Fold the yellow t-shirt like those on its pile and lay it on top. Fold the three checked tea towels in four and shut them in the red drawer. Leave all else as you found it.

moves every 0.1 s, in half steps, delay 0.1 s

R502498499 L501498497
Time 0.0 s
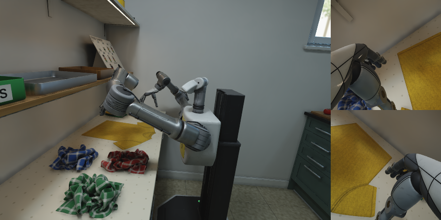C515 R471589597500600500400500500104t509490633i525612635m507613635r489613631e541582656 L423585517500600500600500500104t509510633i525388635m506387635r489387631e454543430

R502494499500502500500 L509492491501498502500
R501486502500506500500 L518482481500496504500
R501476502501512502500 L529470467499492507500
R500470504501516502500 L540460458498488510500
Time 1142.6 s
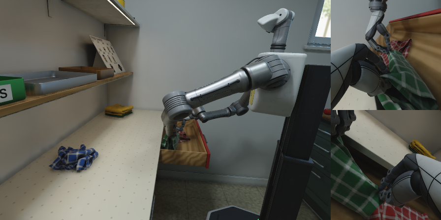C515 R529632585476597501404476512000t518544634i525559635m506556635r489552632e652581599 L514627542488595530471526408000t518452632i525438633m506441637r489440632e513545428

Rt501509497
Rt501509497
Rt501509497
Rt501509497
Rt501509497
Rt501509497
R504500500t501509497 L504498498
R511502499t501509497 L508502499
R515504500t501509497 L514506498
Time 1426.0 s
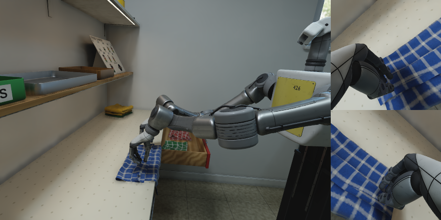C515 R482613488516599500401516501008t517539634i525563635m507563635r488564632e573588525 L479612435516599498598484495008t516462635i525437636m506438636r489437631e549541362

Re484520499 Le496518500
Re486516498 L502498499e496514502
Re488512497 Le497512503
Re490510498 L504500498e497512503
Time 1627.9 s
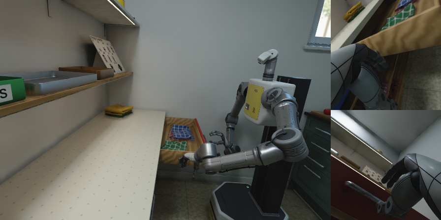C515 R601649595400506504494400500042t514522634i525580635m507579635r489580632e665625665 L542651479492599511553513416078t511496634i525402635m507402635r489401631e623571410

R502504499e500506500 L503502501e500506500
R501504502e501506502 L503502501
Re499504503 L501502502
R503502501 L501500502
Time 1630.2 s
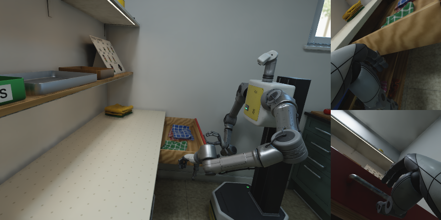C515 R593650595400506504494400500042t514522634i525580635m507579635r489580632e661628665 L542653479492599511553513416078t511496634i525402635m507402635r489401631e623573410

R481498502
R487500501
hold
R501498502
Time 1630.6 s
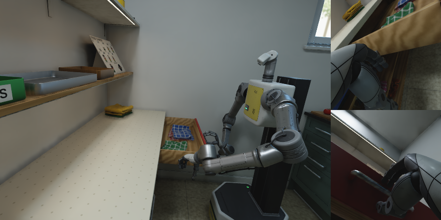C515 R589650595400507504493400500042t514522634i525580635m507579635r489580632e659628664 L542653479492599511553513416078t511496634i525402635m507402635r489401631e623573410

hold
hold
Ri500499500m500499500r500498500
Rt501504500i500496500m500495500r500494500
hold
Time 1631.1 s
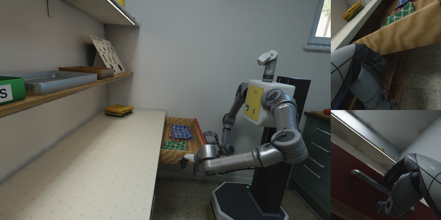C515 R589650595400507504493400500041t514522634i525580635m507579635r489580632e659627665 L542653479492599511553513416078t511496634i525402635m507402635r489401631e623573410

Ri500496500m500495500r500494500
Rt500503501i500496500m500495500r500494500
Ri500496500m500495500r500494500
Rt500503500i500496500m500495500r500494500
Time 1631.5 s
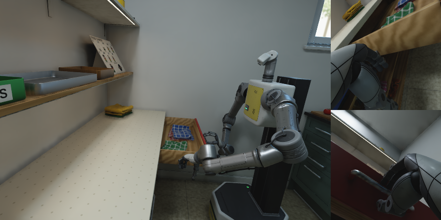C515 R589650595400507504493400500032t515526634i525575635m507573635r489572632e659627665 L542653479492599511553513416078t511496634i525402635m507402635r489401631e623573410

Rt501505500i500496500m500495500r500494500
Rt501505500i500496500m500495500r500494500
Rt501504500i500496500m500495500r500494500
Rt501504500i500496500m500495500r500494500
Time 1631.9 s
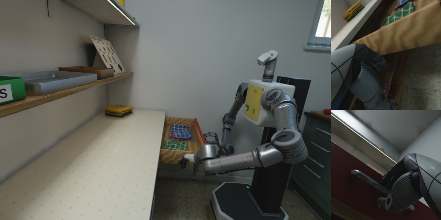C515 R589650595400507504493400500021t515531634i525569635m507566635r489564632e659627665 L542653479492599511553513416078t511496634i525402635m507402635r489401631e623573410

Rt501505500i500496500m500495500r500494500
Ri500495500m500495500r499495499
Rt501505500i500495500m500495500r500499499
Rt501504500i500495500m500495500r500500499
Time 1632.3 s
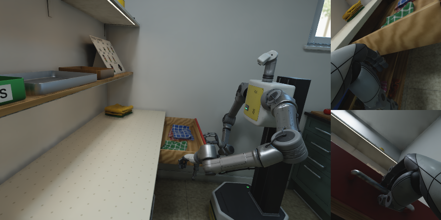C515 R589650595400507504493400500010t516536634i525564635m507560635r489559632e659627665 L542653479492599511553513416078t511496634i525402635m507402635r489401631e623573410

Rt501504500i500495500
Rt501504500i500495500
Rt500501500i500498500
Rt501513495i499494497m500496497r500497499
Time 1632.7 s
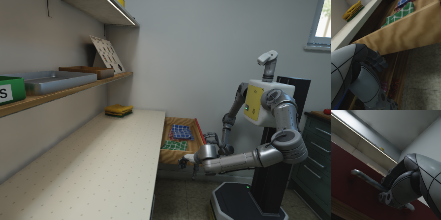C515 R589650595400507504493400500001t517540635i525558636m507556636r489560632e659627665 L542653479492599511553513416078t511496634i525402635m507402635r489401631e623573410

Rt503525489i497488494m499492496r500495498
Rt504533483i496483491m499490494r500494497
Rt503530485r500494498
Rt503528487r500497499 L503498501
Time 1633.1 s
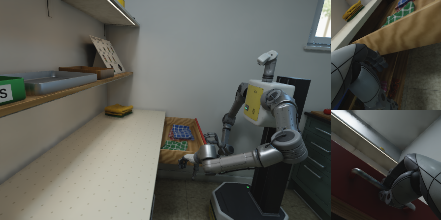C515 R588651596400507504493400500000t518545633i522555634m506552633r489557630e659628665 L542653479492599511553513416078t511496634i525402635m507402635r489401631e623573410

Rt503529485m500494497
Rt503529485r500498499
Rt503529485
Rt503529485
Rt503529485
Rt503529485
Rt503529485
Rt503529485
Rt503529485
Rt503529485
Rt503529485
Rt503529485
Rt503529485
Rt503529485
R503496501t503529485
R496496500t503529485
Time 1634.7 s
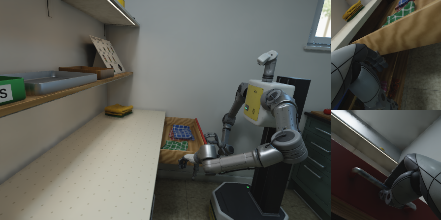C515 R588651596400507504493400500000t518545633i519554633m507551633r489555630e659628665 L542653479492599511553513416078t511496634i525402635m507402635r489401631e623573410

R485496500t503529485
R472496502t503529485
R461498502t503529486 L501498502
R453498504t503529486
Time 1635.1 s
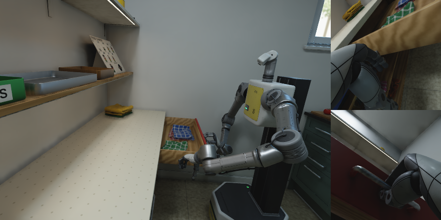C515 R584650596400507504493400500000t518545632i519555633m507551633r489553629e657628664 L542653479492599511553513416078t511496634i525402635m507402635r489401631e623573410

R449498504t503529485
R449498504t503529485i502485493
R449498504t503529485
R449498504t503529485
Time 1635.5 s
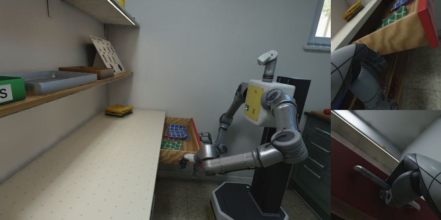C515 R574650596400507504493400500000t518545633i519555634m507551633r489553629e651628663 L542653479492599511553513416078t511496634i525402635m507402635r489401631e623573410

R449498504t503529485
R451498503t503529485
R449498504t503529485
R451498503t503529485
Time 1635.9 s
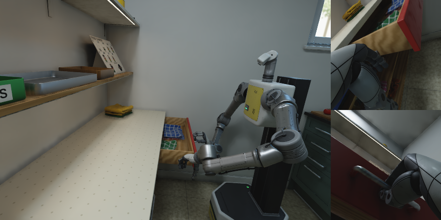C515 R563650596400507504493400501000t518545633i519555634m507551633r489553629e645628661 L542653479492599511553513416078t511496634i525402635m507402635r489401631e623573410

R451498503t503529485
R451498503t503529485
R449496504t503529486
R451498503t503529485
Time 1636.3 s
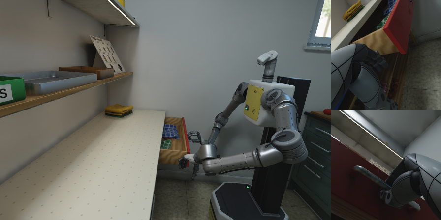C515 R552650597400507504493400500000t518545633i519555634m507551633r489553629e639627659 L542653479492599511553513416078t511496634i525402635m507402635r489401631e623573410

R451498503500500500500t503529485
R451498503t503529485
R451498503t503529485
R451498503t503529485
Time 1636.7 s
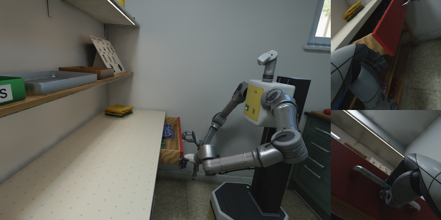C515 R541650597400506504494400500000t518545633i519555634m507551633r489553629e633627657 L542653479492599511553513416078t511496634i525402635m507402635r489401631e623573410

R451496503t503529485
R451496503t503529485
R451498503t503529485
R451498503t503529485
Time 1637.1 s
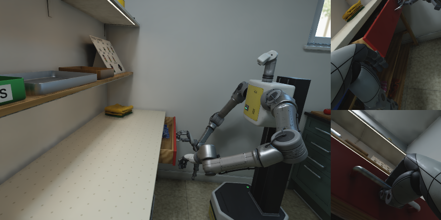C515 R530650598400506504494400500000t518545633i519555634m507551633r489553629e627626653 L542653479492599511553513416078t511496634i525402635m507402635r489401631e623573410

R451496503t503529485
R451498503t503529485
R451498503t503529485
R457498502t503529485
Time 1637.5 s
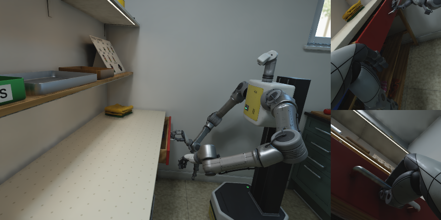C515 R520650598400506504494400500000t518545633i519555634m507551633r489553629e620625649 L542653479492599511553513416078t511496634i525402635m507402635r489401631e623573410

R463498501t503529485
R472496502t503529485
R479496503t503529485
R489498501t503529485
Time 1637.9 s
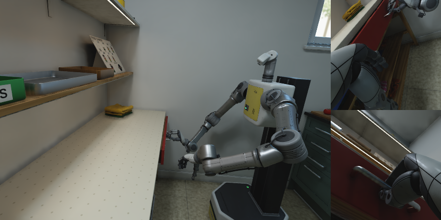C515 R512650598400506504494400500000t518545633i519555634m507551633r489553629e615623645 L542653479492599511553513416078t511496634i525402635m507402635r489401631e623572410

Rt503529485
Rt503529485
Rt503529485
Rt503529485
R498496501t503529485
R494496501t503529485
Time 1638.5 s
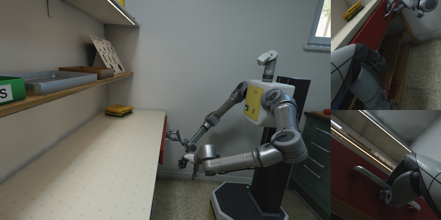C515 R511650598400507504493400500000t518545633i519555634m507551633r489553629e614623644 L542653479492599511553513416078t511496634i525402635m507402635r489401631e623572410

R490498502t503529485
R490498502498500501500t503529485
R492496501t503529485
R492496501t503529485
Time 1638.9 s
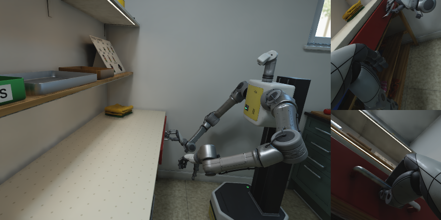C515 R509650598400506504494400501000t518545633i519555634m507551633r489553629e613623643 L542653479492599511553513416078t511496634i525402635m507402635r489401631e623572410

R490496502t503529485
R490496502t503529485
R492498501t503529485
R492496501t503529485
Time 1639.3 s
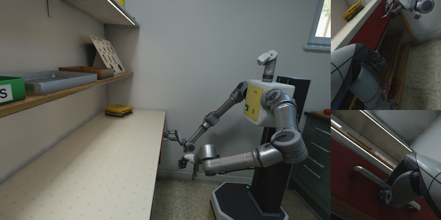C515 R507650598400506504494400501000t518545633i519555634m507551633r489553629e612623642 L542653479492599511553513416078t511496634i525402635m507402635r489401631e623572410

R492496501t503529485
R490496502t503529485
R489496501t503529485
R489496501t503529485
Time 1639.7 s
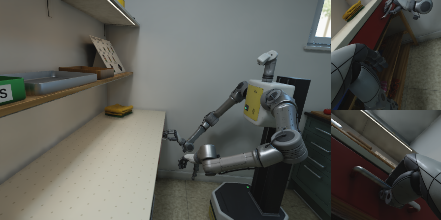C515 R505650599400506504494400501000t518545633i519555634m507551633r489553629e610622641 L542653479492599511553513416078t511496634i525402635m507402635r489401631e623572410

R492496501t503529485
R492498501t503529485
R492498501t503529485
R490496502t503529485
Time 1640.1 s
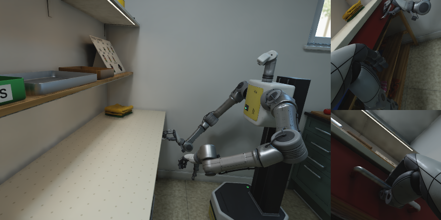C515 R503650599400506504494400501000t518545633i519555634m507551633r489553629e609622639 L542653479492599511553513416078t511496634i525402635m507402635r489401631e623572410

R490496502t503529485
R490496502t503529485
R492496501t503529485
R492496501t503529485
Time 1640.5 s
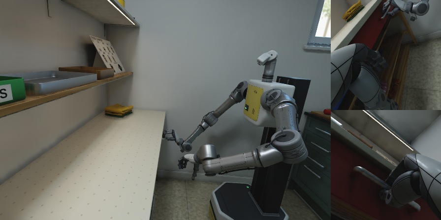C515 R501650599400506504494400501000t518545633i519555634m507551633r489553629e608621638 L542653479492599511553513416078t511496634i525402635m507402635r489401631e623572410

R490496502t503529485
R490496502t503529485
R492496501t503529485
R492496501t503529485
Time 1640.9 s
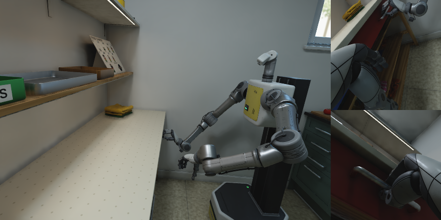C515 R499650599400506503494400501000t518545633i519555634m507551633r489553629e606621636 L542653479492599511553513416078t511496634i525402635m507402635r489401631e623572410

R490496502t503529485
R490496502t503529485
R490496502t503529485
R492496501t503529485
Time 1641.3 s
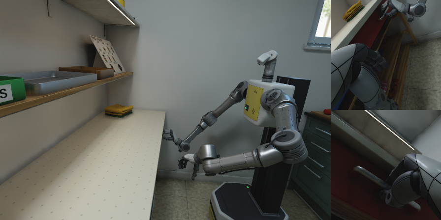C515 R497650599400506503494400501000t518545633i519555634m507551633r489553629e605620635 L542653479492599511553513416078t511496634i525402635m507402635r489401631e623572410

R492496501t503529485
R490496502t503529485
R486496502t503530485
R501498502t503530485
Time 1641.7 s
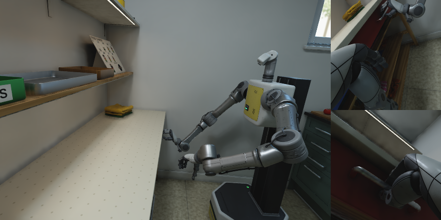C515 R497650599400506503494400501000t518544633i519554633m507551633r489553629e604620634 L542653479492599511553514416078t511496634i525402635m507402635r489401631e623572410

Rt503530485
Rt503530485
Rt503530485
Rt503530485
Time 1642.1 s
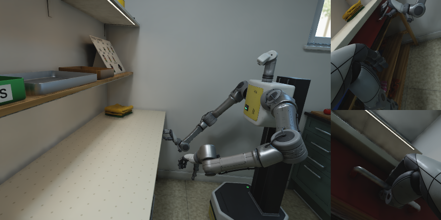C515 R497650599400506504494400501000t518545633i519554634m507551633r489553629e604620634 L542653479492599511553513416078t511496634i525402635m507402635r489401631e623573410

Rt503530485
R500498500t503529486m499494497
R503498501t501516493i503494497m500503500r500507501
R504498500502500499500t498494500i503509501m501516502r500517502
R506500499t497480502i503519502m501521503r500522502
R509500500t496476502i502516501m500522502
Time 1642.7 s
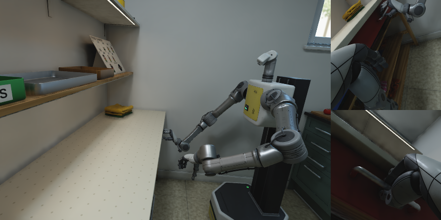C515 R497650599400506504494400500000t518543632i522559634m507560634r489565631e604620634 L542653479492599511553513416078t511496634i525402635m507402635r489401631e623572410

R507500501499500498500t497484501i503517501m500515500r500509500
Ri502508500m499507499
R502498504i501504500
hold
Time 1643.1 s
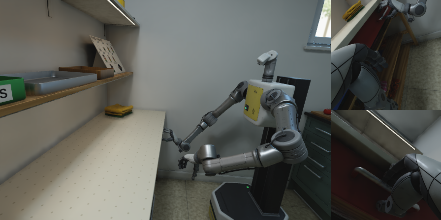C515 R498651598400507504493400500038t514523634i525578635m507578635r489578631e605620635 L542653479492599511553513416078t511496634i525402635m507402635r489401631e623572410

Rt500501500m500500501
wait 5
Rm499501500
hold
hold
hold
hold
R503496501m501501500
hold
hold
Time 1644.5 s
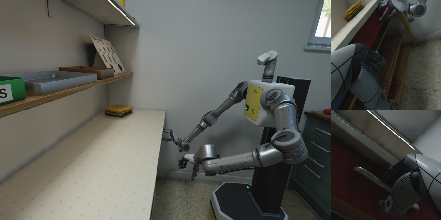C515 R498651599400507504493400500037t514524634i525578635m506578635r489578631e605620635 L542653479492599511553513416078t511496634i525402635m507402635r489401631e623572410

hold
R512496501
R522496501
R531498501
